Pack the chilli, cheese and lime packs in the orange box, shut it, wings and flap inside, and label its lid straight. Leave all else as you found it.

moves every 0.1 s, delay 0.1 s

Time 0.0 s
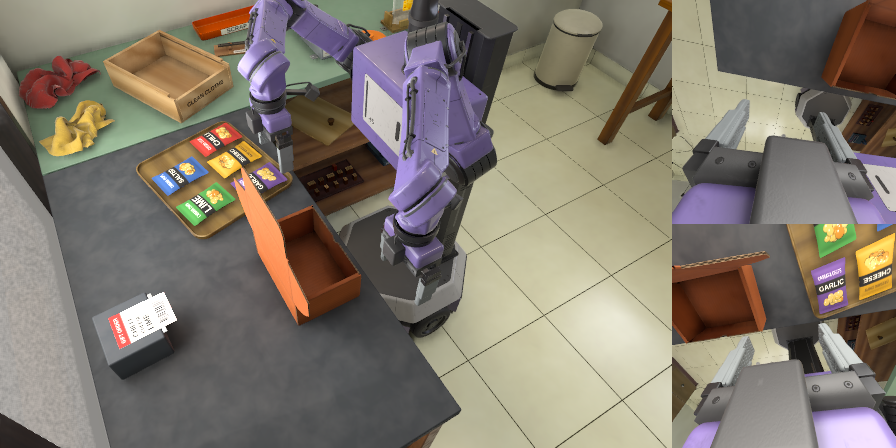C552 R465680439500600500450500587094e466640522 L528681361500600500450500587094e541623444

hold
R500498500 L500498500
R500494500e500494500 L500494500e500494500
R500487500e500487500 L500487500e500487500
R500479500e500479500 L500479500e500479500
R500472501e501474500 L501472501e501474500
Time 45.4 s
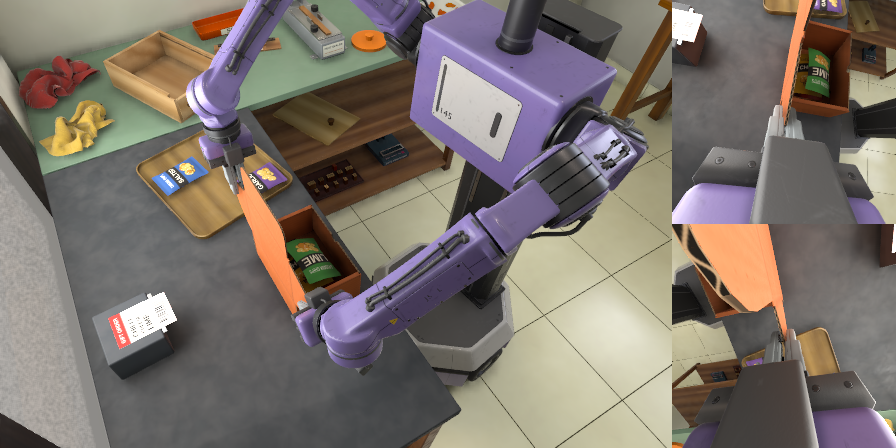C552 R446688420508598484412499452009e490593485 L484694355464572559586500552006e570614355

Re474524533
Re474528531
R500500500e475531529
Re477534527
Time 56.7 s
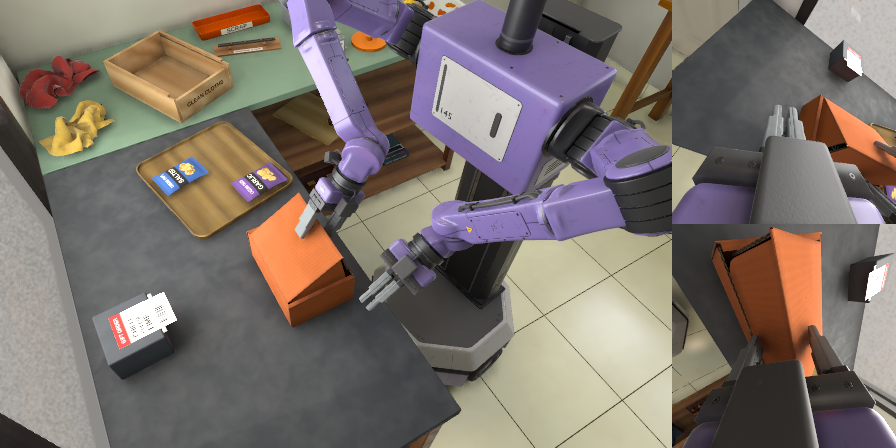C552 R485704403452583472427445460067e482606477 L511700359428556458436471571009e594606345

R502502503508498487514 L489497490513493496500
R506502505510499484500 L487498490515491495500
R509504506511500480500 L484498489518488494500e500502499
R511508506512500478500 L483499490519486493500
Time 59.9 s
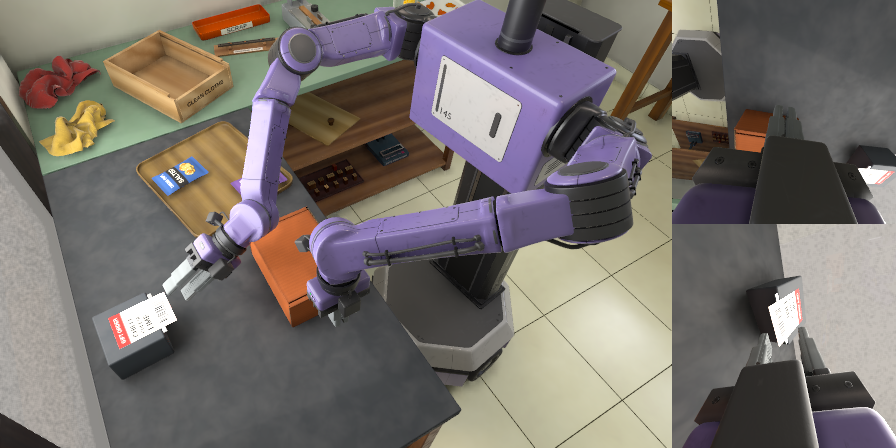C552 R418707369427550454458413474040e477636464 L498699351500600500413500450006e577615348

hold
R494507495500499500500
R487515491
R480521487
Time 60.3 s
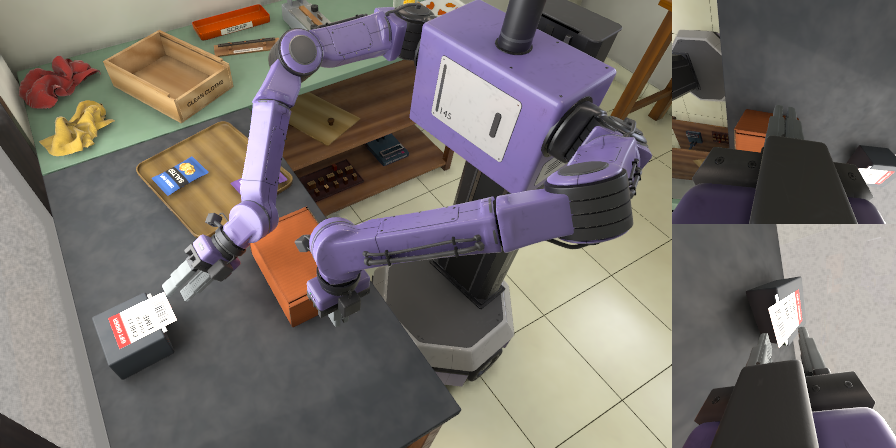C552 R417708368427550453458413474040e477637464 L498699351500600500413500450006e577615348

R478520486
R484509489
R491497494
R497492498
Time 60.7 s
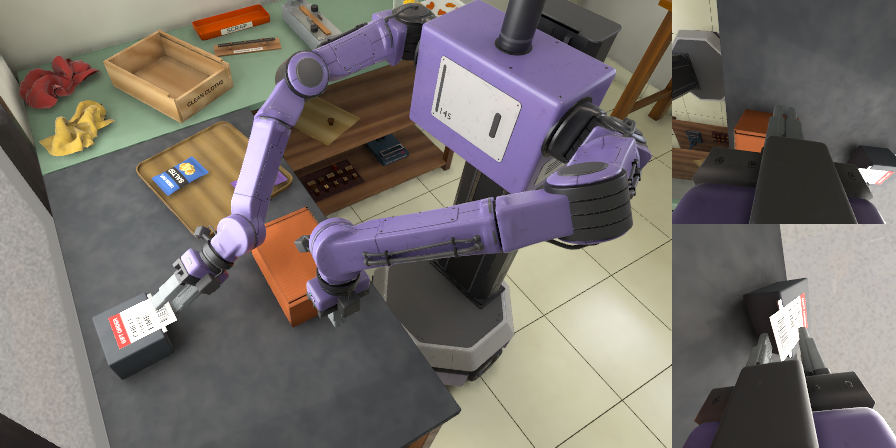C552 R411713364427550453458413473040e480645458 L498699351500600500413500450006e577615348

hold
hold
R500499500500500500460
hold
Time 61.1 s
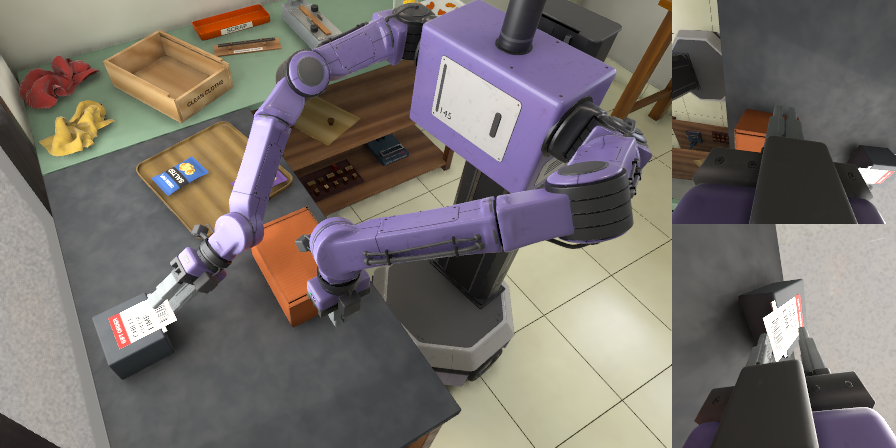C552 R411711364427550453458413473040e480644458 L498699351500600500413500450006e577615348

hold
hold
R501498500
R502489501
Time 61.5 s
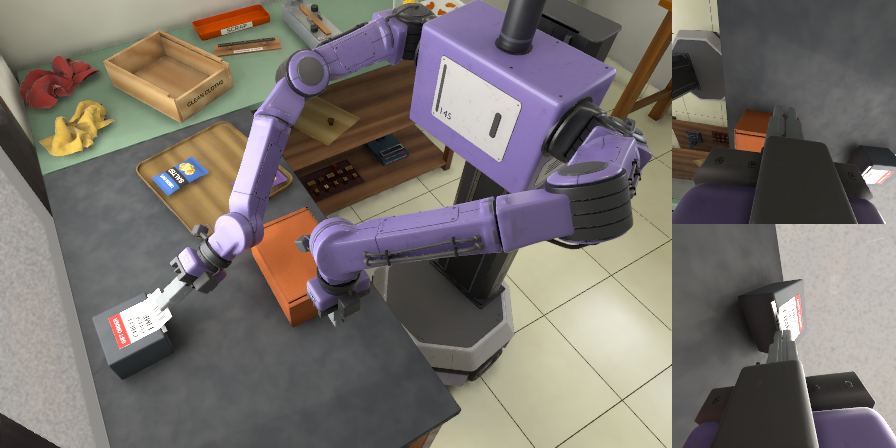C552 R411711364427550453458413473000e480644458 L498699351500600500413500450006e577615348

R506477503
R518464510500500501500e489466521
R533458518499500502500
R549461526498501503500
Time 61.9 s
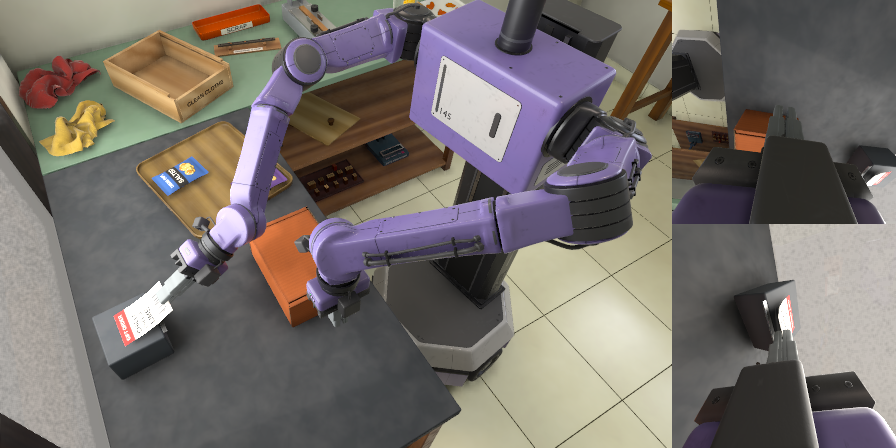C552 R413705366427550453458413473000e479639460 L498699351500600500413500450006e577615348

R559469530498501503500
R566480532498502504500e495467529
R569487532498502504500e497476523
R570493533498502504500e498483518
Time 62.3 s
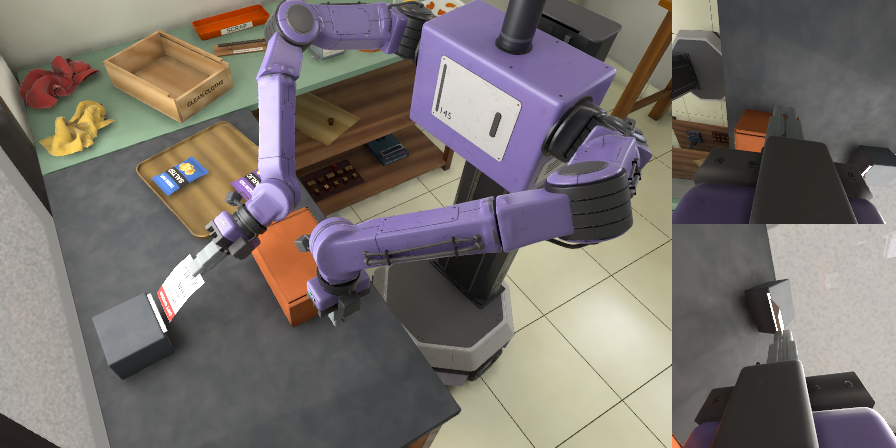C552 R431695375425546453461411476000e475626471 L498699351500600500413500450006e577615348

R570495533498502504500e500487511
R571498533498502504500e501491505
R571499533498502504500e503494498 L498499502
R571501532498501504500e504498492 L489499510
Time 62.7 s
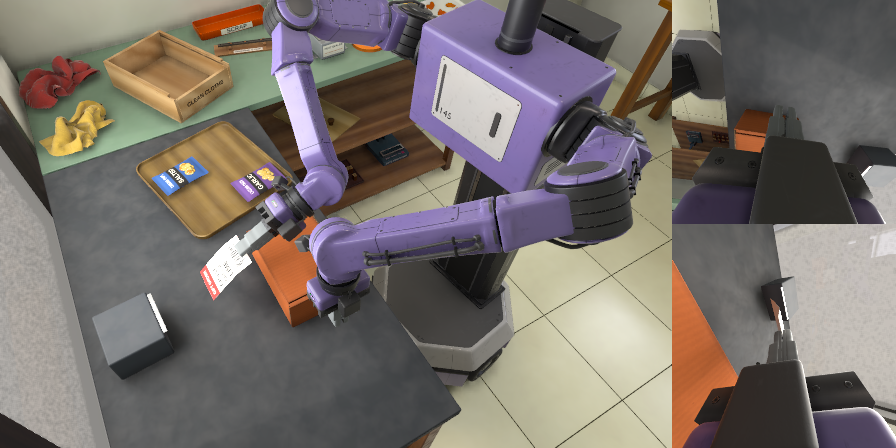C552 R450693384422542453464409478000e475621475 L498699351500600500413500450006e577615348

R570503532498501504500e506501485 L478498520
R564504529498501504500e507505480 L467497530
R556505526498502504500e508508477 L459495536
R542505519498501504500 L456495539500501500500
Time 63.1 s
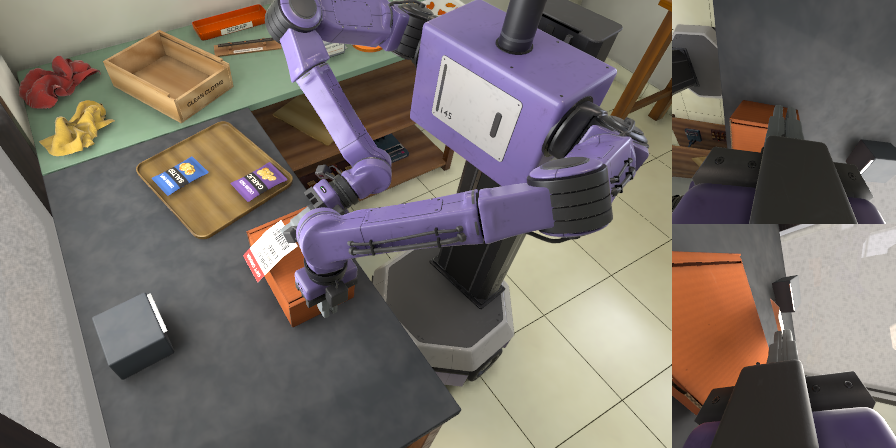C552 R474694395420537453468407481000e476620473 L492698357500600500413500450006e572616352

R529504513498501503500 L455495540
R516503507 L455495541
L456495540
L462496535
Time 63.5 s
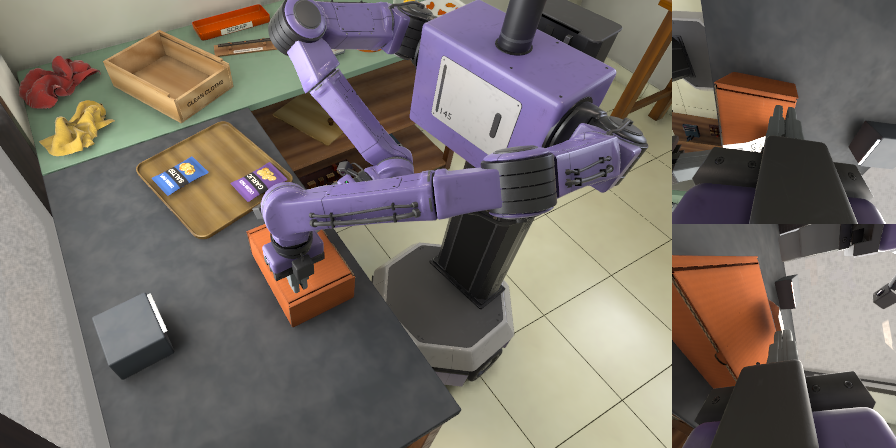C552 R483695399418534453470406483000e478622467 L478697369501600500413500451006e560620362

L471497528
L482498517
L491499508500501501500
hold
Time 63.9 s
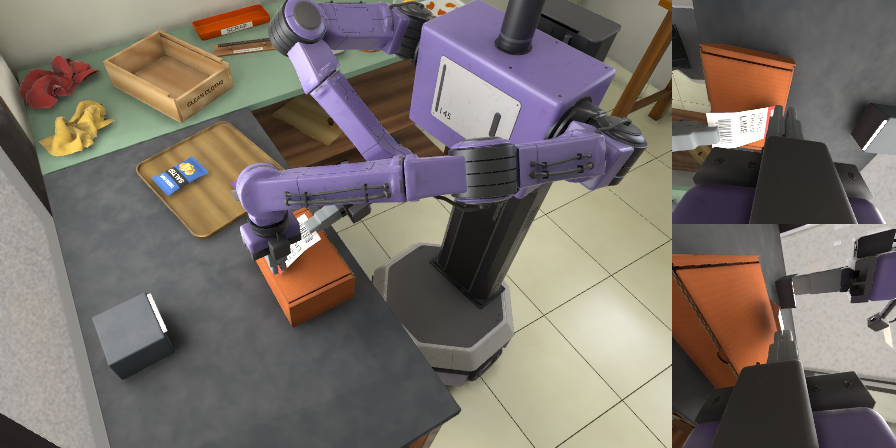C552 R483695400418534453470406484000e479623467 L468696377500600500413500451006e551626373

hold
hold
hold
R502505501 L501502506
R503511501500499500500 L501505513
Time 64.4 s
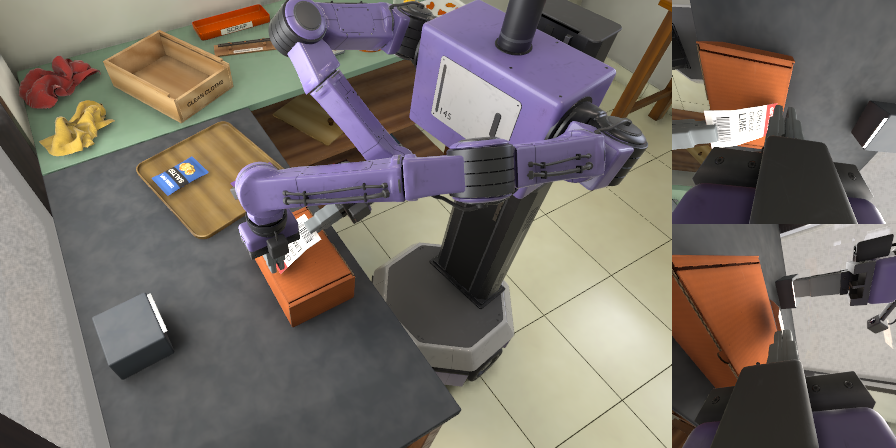C552 R483695400418534453470406483000e479623467 L468696378500600500413500451006e551627374

R505518502 L502510522
R505521503 L502515527
R506523504e501517489 L502520529
R506522504e501518490 L502523528
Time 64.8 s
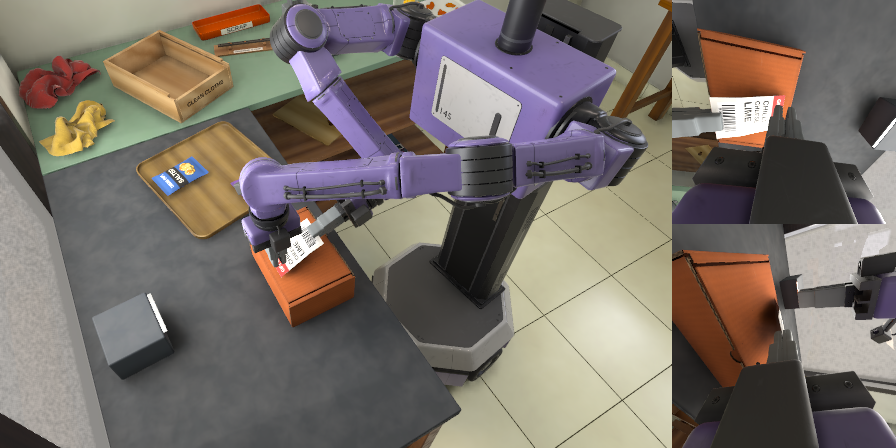C552 R484701400419534453470406483000e479625464 L468699384500600500413500451006e550627375

R506519503e500516492 L501523523
R504515502 L501523516
R502510501 L501522510
L500522505
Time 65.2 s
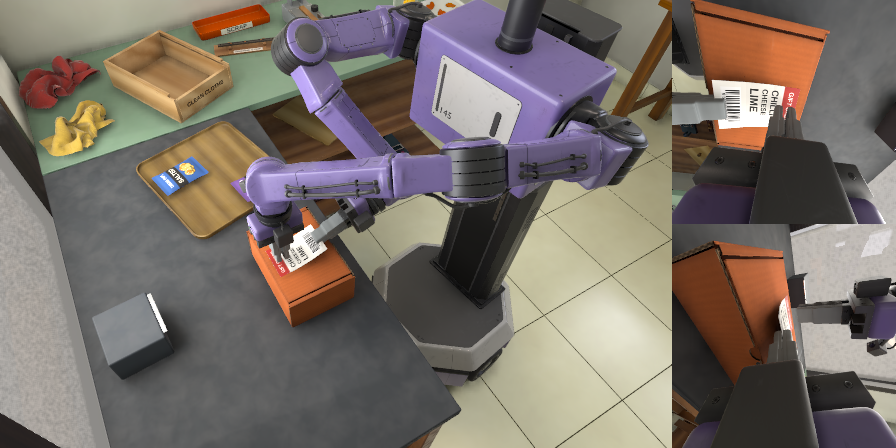C552 R486706401419534453471406483000e479630461 L469706391500600500413500451006e549629377

L500518502
R501501500500500500516 L500514500
R501499500
R503497501 L500505499
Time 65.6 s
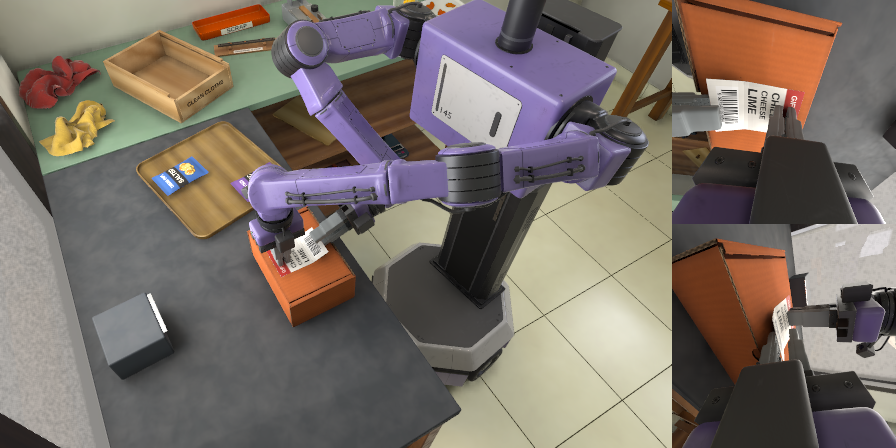C552 R486707401419534453471406483016e480631461 L469711392500600500413500451006e548632377

R506494503
R511492506
R519491511
R524491518500501500500e504501495 L500504499
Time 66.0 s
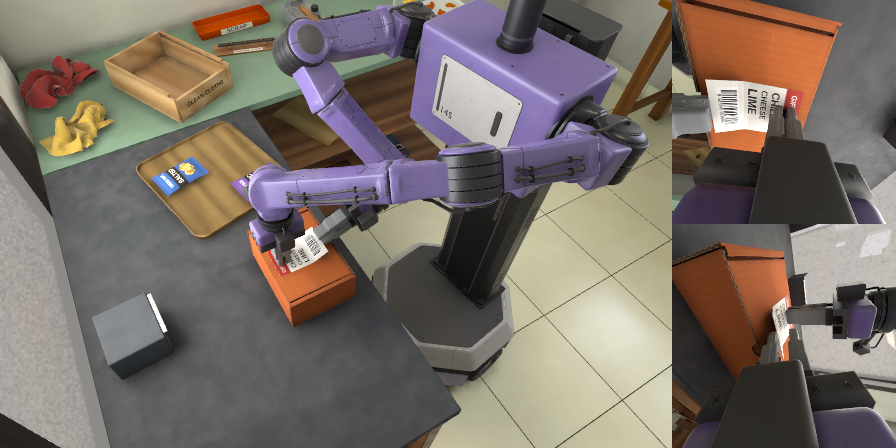C552 R488705402419534452471406483016e480630461 L469711392500600500413500451006e548633377

R510491530500506500500e499498503 L501498499
R489492543500511500500e493492515 L504493501
R470492553500516500500e488486526 L516492508
R462492559500518500500e487483532 L527494515
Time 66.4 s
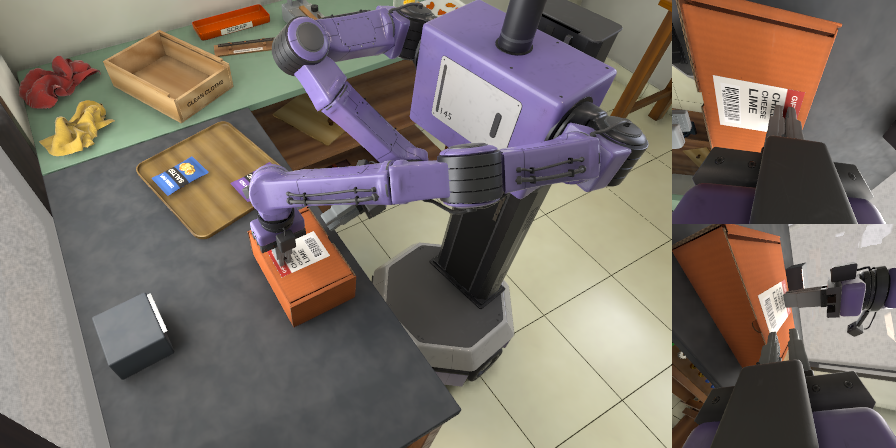C552 R490703412416534458469406485016e480630461 L469711392500600500413500451006e548632377

R460492562500520500500e487483536 L528502516
R460492562501520501534e488483538 L519509511
R460493561501520501500e488484541 L509511504
R460493560500520500500e490485545
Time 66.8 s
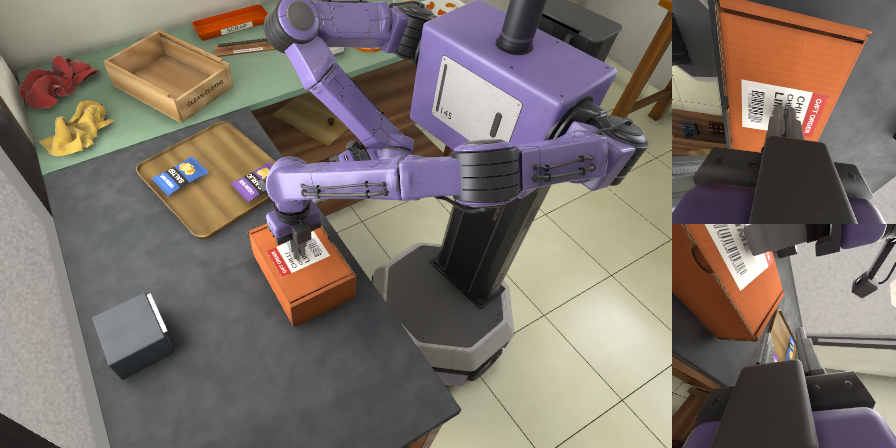C552 R478700430409534475467406491048e475624472 L477711396499600500413499451006e552626372

R465494553500517500500e492488542 L501498501
R473495542500514500500e495491535 L505492502
R483497527500509500500 L516490509
L528493514
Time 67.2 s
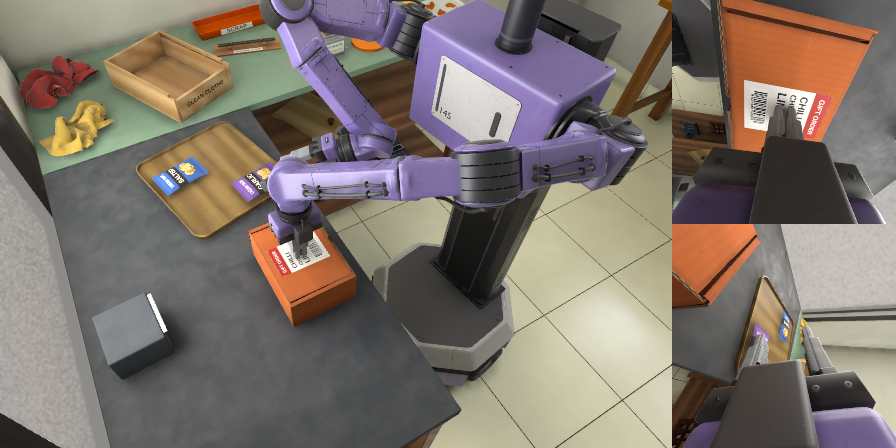C552 R468699446406534491466406497050e472620485 L478711397500600500413500451006e552626372

L527503514e509486492
L519510510
R499500500 L508512504
hold
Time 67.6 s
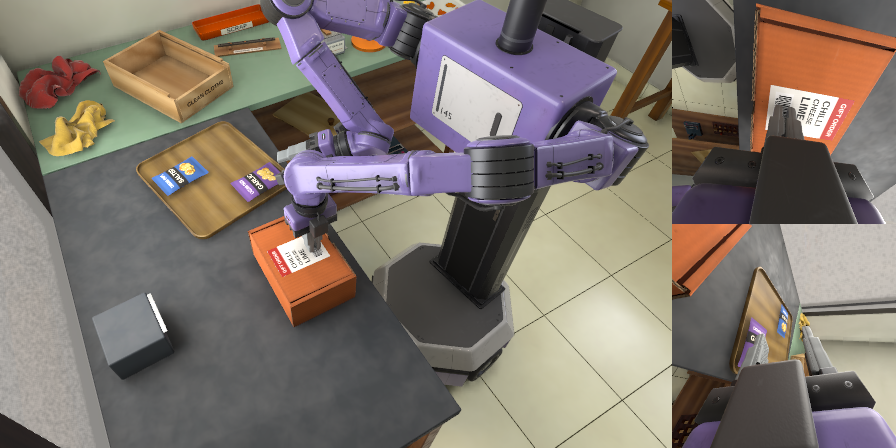C552 R466698448406534494466406498050e472620488 L485711400499600500413499451006e555622369

L500499500
L501489499500500500540
L503476496500500500540
L506464490500500500540
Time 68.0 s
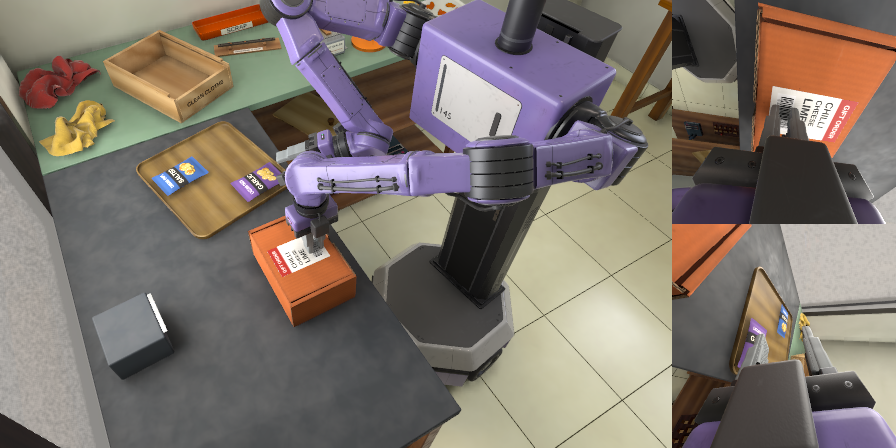C552 R466698448406534494466406498050e472620488 L485711401500600500413500451030e555622369

L511461482500500500515
L514464475
L515473472
L513481475
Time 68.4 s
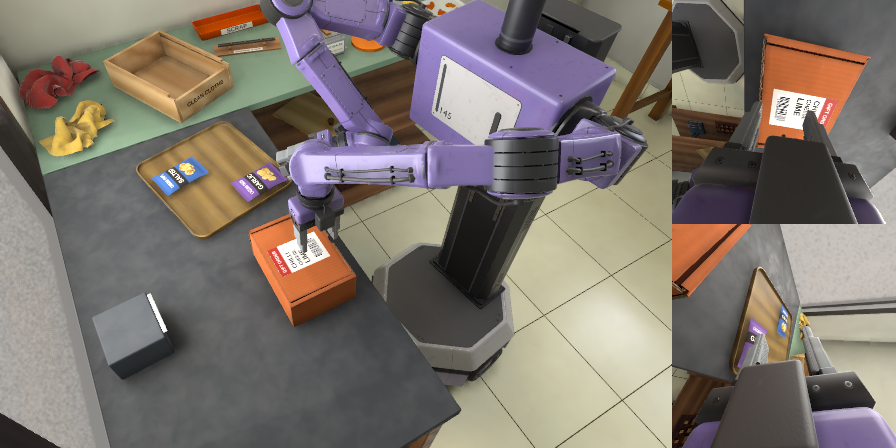C552 R466698448406534494466406498050e472620488 L488699395499600500413499451060e560615366

L509490483
hold
hold
hold
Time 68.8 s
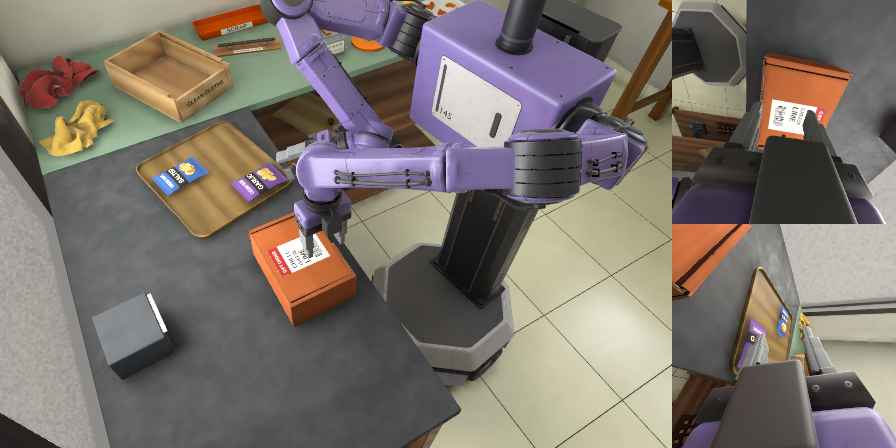C552 R466698448406534494466406498050e472620488 L491696390499600500413499451060e565612362

hold
hold
hold
hold
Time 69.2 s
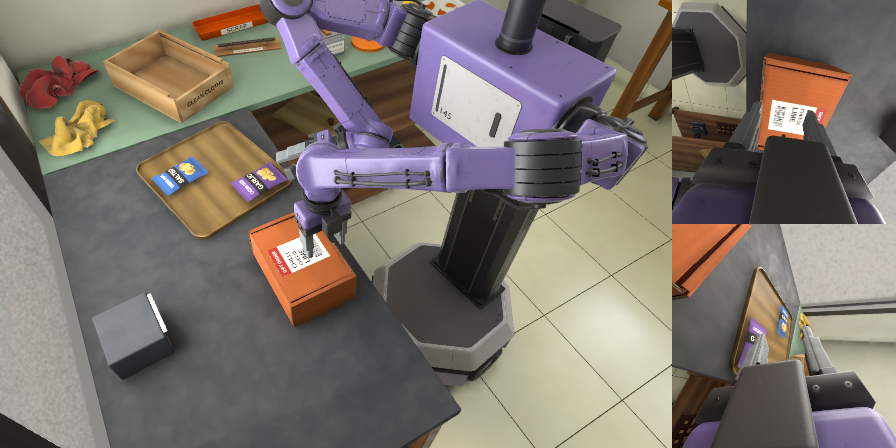C552 R466698448406534494466406498050e472620488 L491696390500600500413500451060e565612362

hold
hold
hold
hold
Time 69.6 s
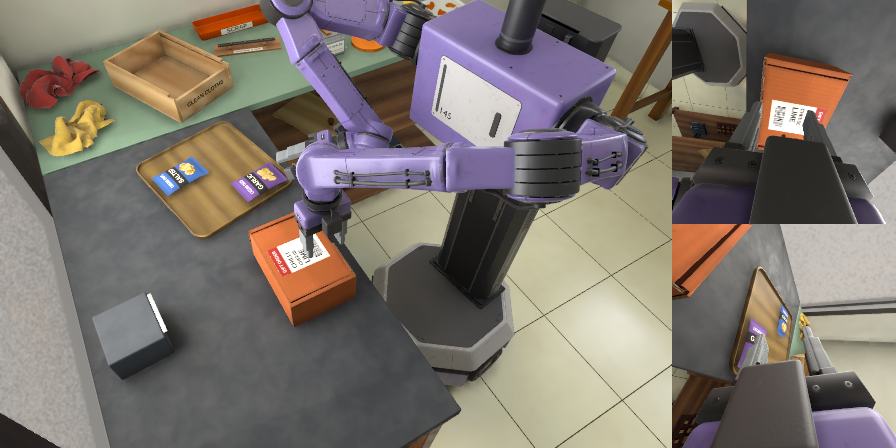C552 R466698448406534494466406498050e472620488 L491696390500600500413500451060e565612362

done
